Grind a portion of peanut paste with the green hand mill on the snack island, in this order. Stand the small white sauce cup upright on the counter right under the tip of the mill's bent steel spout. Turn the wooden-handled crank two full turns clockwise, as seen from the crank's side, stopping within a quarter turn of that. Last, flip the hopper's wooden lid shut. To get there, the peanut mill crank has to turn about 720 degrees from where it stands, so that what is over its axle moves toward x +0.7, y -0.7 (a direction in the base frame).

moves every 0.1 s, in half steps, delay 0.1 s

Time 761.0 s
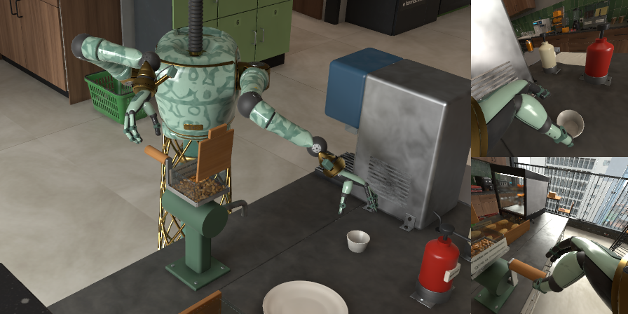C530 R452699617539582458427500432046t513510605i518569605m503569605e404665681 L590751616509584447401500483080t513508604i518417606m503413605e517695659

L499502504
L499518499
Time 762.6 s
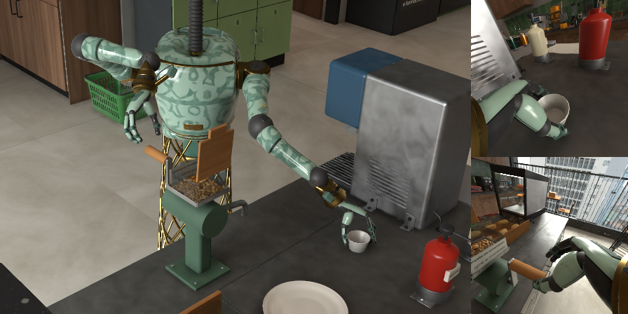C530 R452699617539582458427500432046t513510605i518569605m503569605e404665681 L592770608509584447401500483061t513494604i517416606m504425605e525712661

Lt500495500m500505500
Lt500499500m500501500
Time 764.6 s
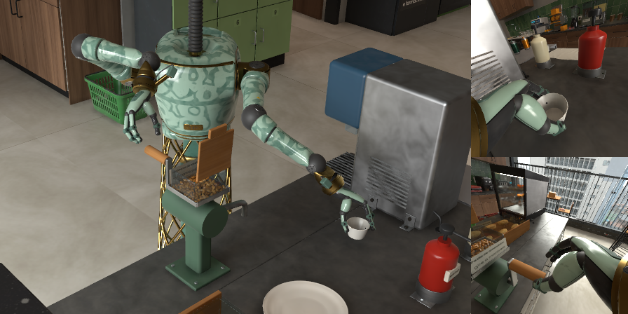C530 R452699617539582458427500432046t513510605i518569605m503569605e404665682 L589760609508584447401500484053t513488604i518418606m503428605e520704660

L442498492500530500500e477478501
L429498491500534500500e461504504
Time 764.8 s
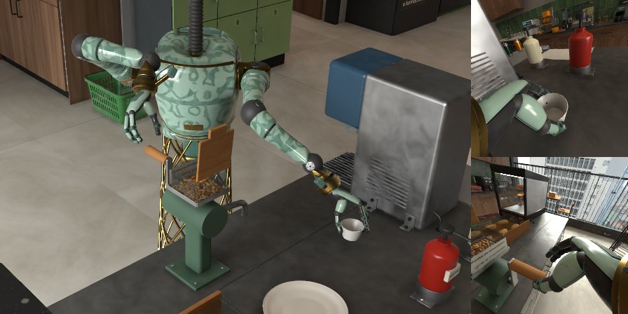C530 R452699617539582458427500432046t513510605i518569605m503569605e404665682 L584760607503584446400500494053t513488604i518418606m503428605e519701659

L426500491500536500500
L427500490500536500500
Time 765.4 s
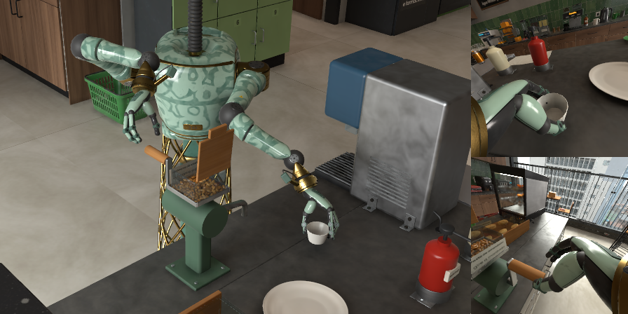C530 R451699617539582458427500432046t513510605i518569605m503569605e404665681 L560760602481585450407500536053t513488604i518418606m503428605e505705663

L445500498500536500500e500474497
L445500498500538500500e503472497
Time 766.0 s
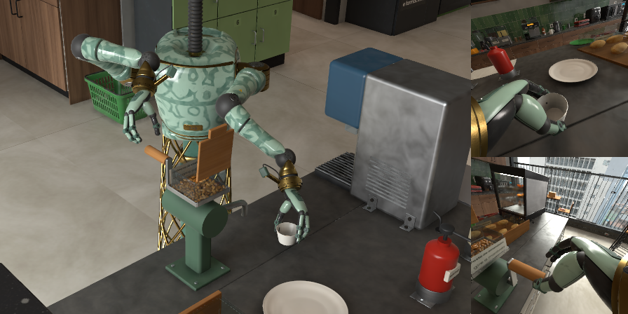C530 R451699617539582458427500432046t513510605i518569605m503569605e404665682 L540760601462584461429500570053t513488604i518418606m503428605e502698663

L433502517500538500500e503476500
L426504521500536500500i499503500m501506499e501472501
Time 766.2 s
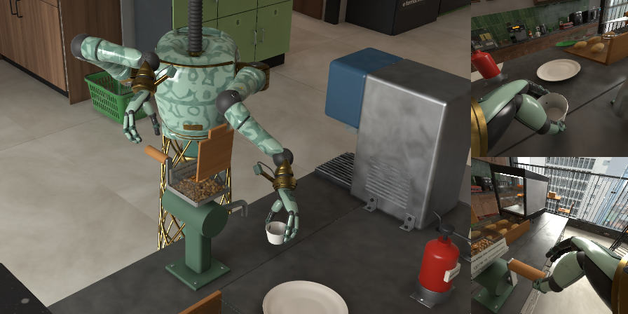C530 R451699617539582458427500432046t513510605i518569605m503569605e404665682 L533760603457584468440500580053t513488604i518418606m503428605e502695663

L431510518501534501500e510478498
L443518515501530501500e515490495
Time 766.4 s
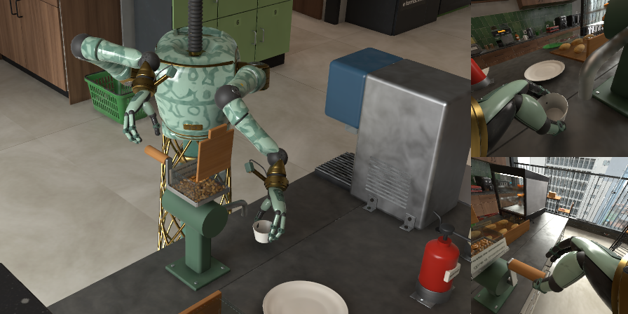C530 R451699617539582458427500432046t513510605i518569605m503569605e404665681 L524761605453584473451500587053t513489604i518418606m503429605e502692664

L454528509500518500500e513500495
L462536506500508500500e507514495
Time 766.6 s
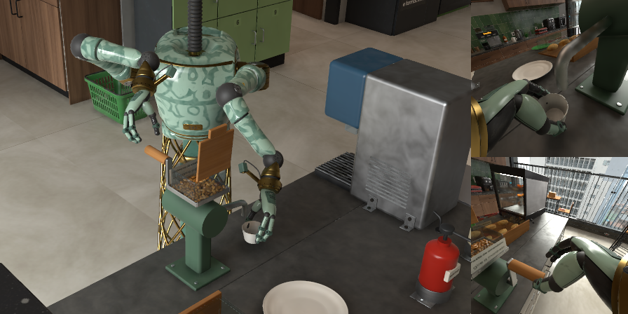C530 R451699617539582458427500432046t513510605i518569605m503569605e404665682 L518763606451584478460500592053t513489604i517418606m504429605e503690663

L473534505e511516494
L485528505i499501500m501504500e514512494
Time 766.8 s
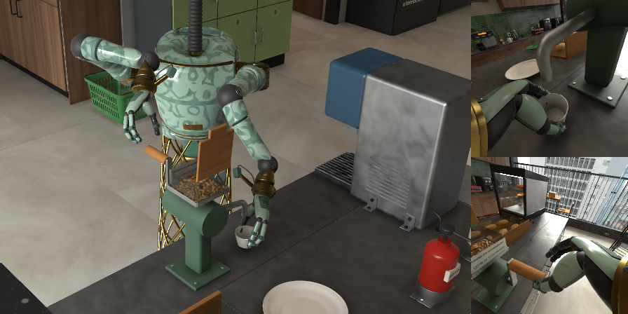C530 R451699617539582458427500432046t513510605i518569605m503569605e404665681 L514767606451585479462500592053t513489604i517418606m504429605e503691663

L493514505e514508494
Le510506495
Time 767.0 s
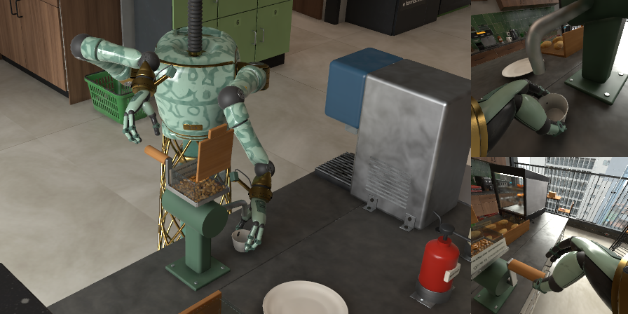C530 R451699617539582458427500432046t513510605i518569605m503569605e404665682 L513770606451584479462500592053t513489604i517418606m504429605e504692663

L502500504
hold
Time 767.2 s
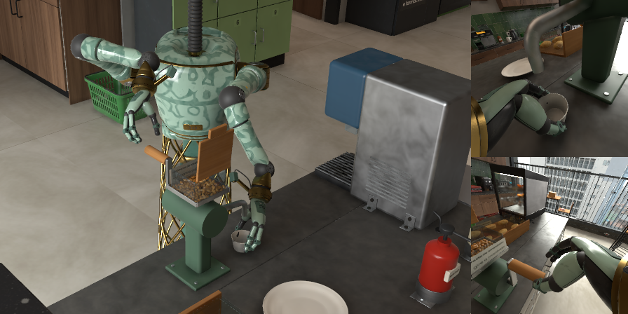C530 R451699617539582458427500432046t513510605i518569605m503569605e404665682 L513770606450584479462500592053t513489604i517418606m504429606e505692663

hold
hold
L501502501
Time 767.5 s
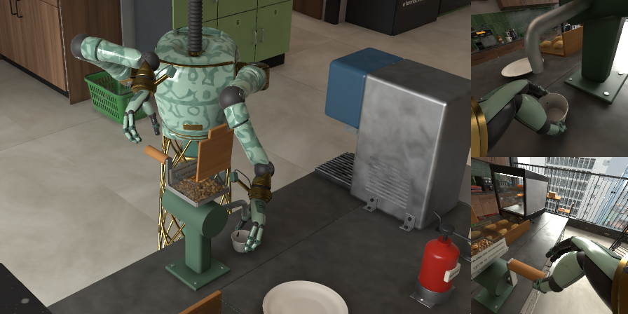C530 R451699617539582458427500432046t513510605i518569605m503569605e404665682 L513770606451584479462500592053t513489604i517418606m504429606e505692663

L503502500
hold
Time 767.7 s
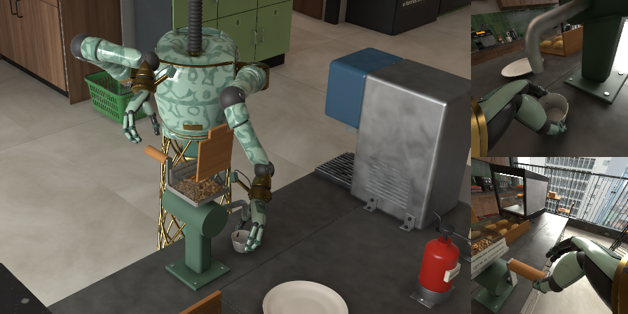C530 R451699617539582458427500432046t513510605i518569605m503569605e404665682 L513770606451584479462500592053t513489604i517418606m504429606e505692662

hold
R511520491 Lt501491499m500503499
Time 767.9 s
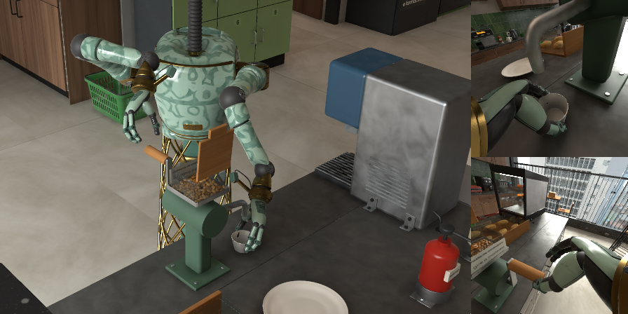C530 R451699617539582458427500432046t513510605i518569605m503569605e404665681 L513770606451584479462500592053t513489604i517418606m504429606e505692662

R519538482t500505500i500496500m500496500 Lt500497500i500501500m500501500
R525548476t500506500i500495500 Lt500501500i500499500m500499500
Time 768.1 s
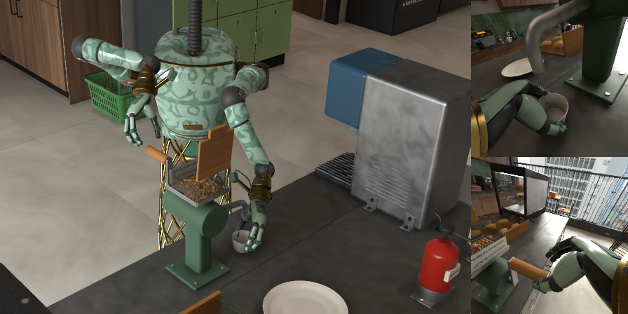C530 R452702616539582458427500432046t513510605i518569605m503569605e404665680 L513770606451584479462500592053t513490604i517418606m504429605e505692662

R527552476i500495500m500495500 Lt500502500i500498499m500498500
R527552476t500504500i500495500m500496500 Lt500503500m500496500
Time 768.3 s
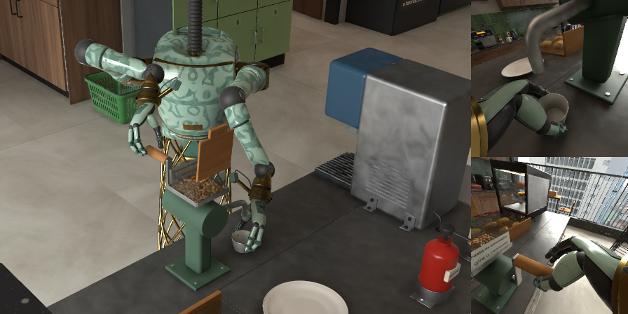C530 R455707613539582458427500432038t513514605i518565605m503565605e407667677 L513770606451585479462500592055t513491604i518418607m504428606e505693662

R525548479t500504500i500495500m500496500 L504496504t500504500m500495500
R519538485t500504500i500495500m500496500 L517472511t500514500i500495499m500489500e520474496
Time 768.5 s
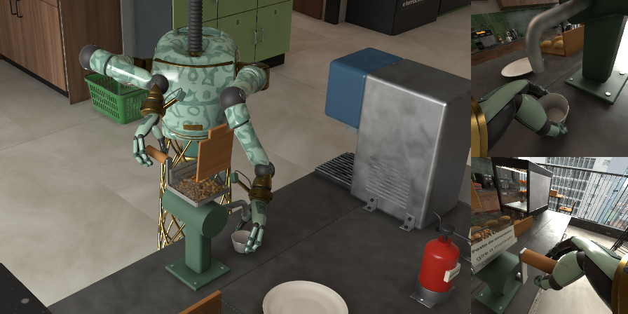C530 R458713609539582458427500432034t513516605i518562605m504563605e410669674 L513770606451584479462500592058t513493604i518419607m504426606e505693662

R512528490t500504500i500495500m500496500 L532444519t500515500i500492498e537442499
R508516497t500504500i500495500m500496500 L540422521t500509500e554416506
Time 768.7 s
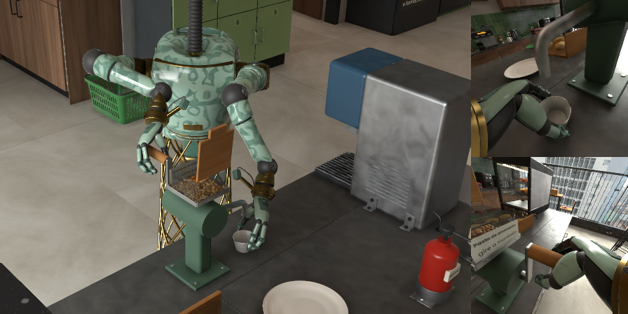C530 R460717607539582458427500432029t513519605i518559605m504560605e413671672 L516766607451585479461500592070t513501605i517417606m504420606e506690662

Rt500504500i500495500m500496500 L540408521t500501500e559410516
Rt500505500i500495500m500496500 L530398517497504506500
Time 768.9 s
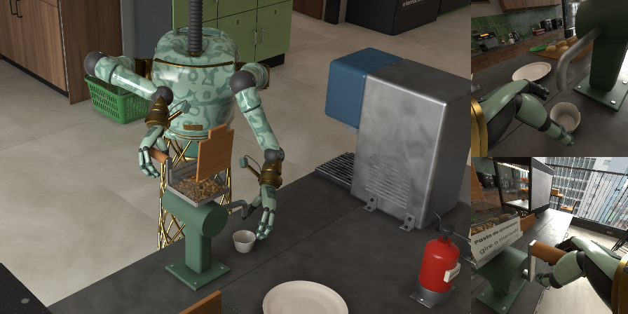C530 R460718607539582458427500432024t513521605i518556605m504558605e414672671 L521757609451584479461500592080t513507604i518412605m504417606e512680663

Rt500505500i500495500m500496501 L520396511495508509500t500498500
Rt500505500i500494500m500496501 L509394503492512512500i500501501
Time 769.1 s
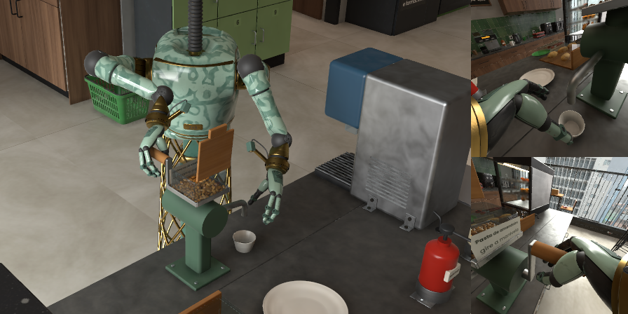C530 R460718607539582458427500432018t513523605i518553605m504555605e414672671 L523746610448583479463501593079t513506605i518411604m504416606e516670666

Rt500505500i500494500m500495500 L497392497491514513500i500503501
Rt500505500i500494500m500494500 L491394492488514513500i500505501
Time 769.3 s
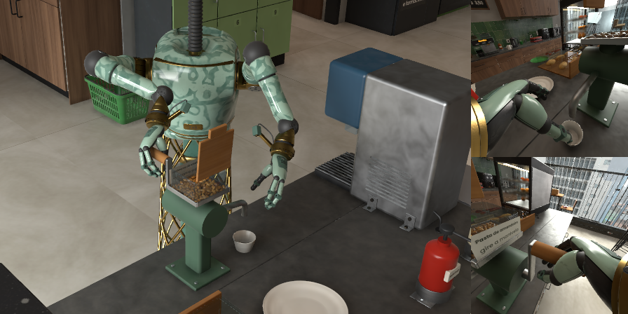C530 R460718607539582458427500431012t513526605i518550606m504553606e414672671 L524734610444580479467502595078t513505605i518412605m504416606e520663671

Rt500505500i500494500m500494500 L487396488488514513500
Rt500505500i500495500m500494500 L484396482488514513500e508482521
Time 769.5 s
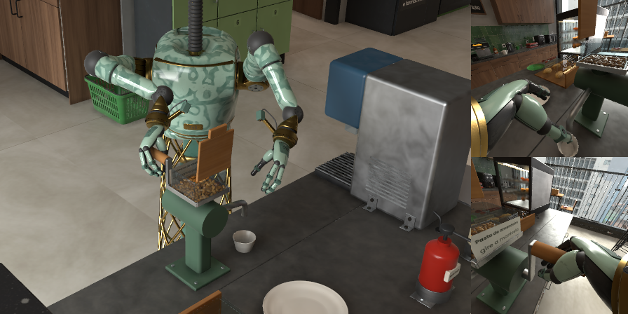C530 R460718607539582458427500431006t513529605i518546606m504549606e414672671 L523722608439576478472505596075t513505604i517417606m504416606e523657675

Rt500505499i500496499m500494499 L484398477488512513500e502492513
Rt500505499m500495499 L481400471488510510500e500496506
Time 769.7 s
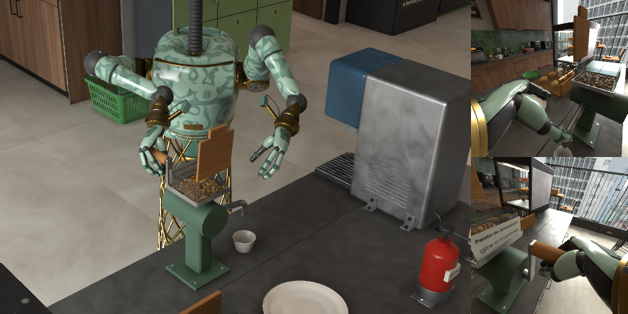C530 R460718607539582458427500432000t513532605i518544606m504546606e414673671 L521710606434572478477508597074t513505604i517419607m504416606e524654679

Rt500505498i499494498m500499499 L479400467486508506500e499500499
Rt502520491i498486493m500495496 L479404464486506506500e500508489
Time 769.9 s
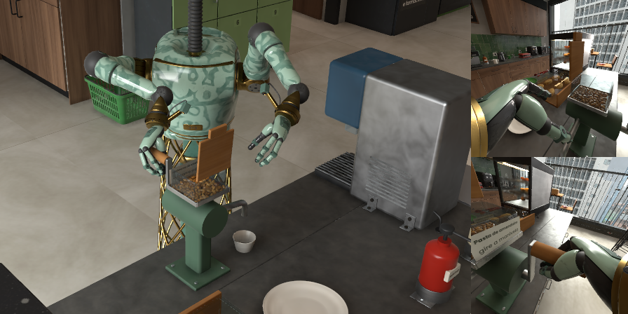C530 R460718607539582458427500432000t513533604i518542605m504543605e414673671 L518699602431569478480512597074t513505604i517420607m504416606e524653680

Rt505532481i497477487m501491494 L479406461486506506500e502518480
Rt507536475i496473482m501489493 L480412460486506506500e507526471
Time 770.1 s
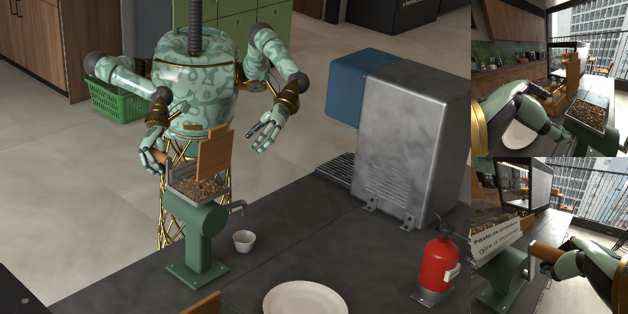C530 R460718607539582458427500432000t512537603i518540605m504542603e414673671 L516689597430567476482516597074t513505604i517420607m504416606e523653681

Rt507532478i496475483 L480418463486506506500e511534464
Rt507529479 L483434468487504505500
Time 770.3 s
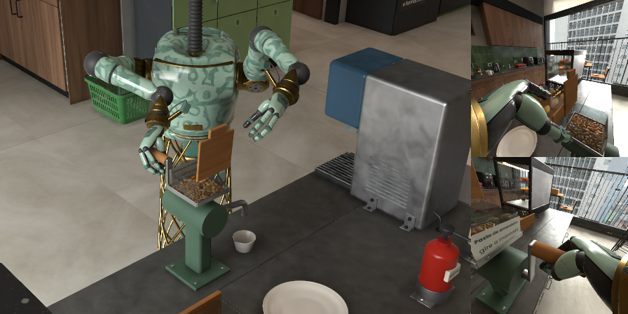C530 R460718607539582458427500432000t511541601i518538604m505542603e414673671 L514679592428565475484520597074t513505604i517420607m504416606e524654679

Ri497477485 L486452476490502505500
Ri497478485 L493474490
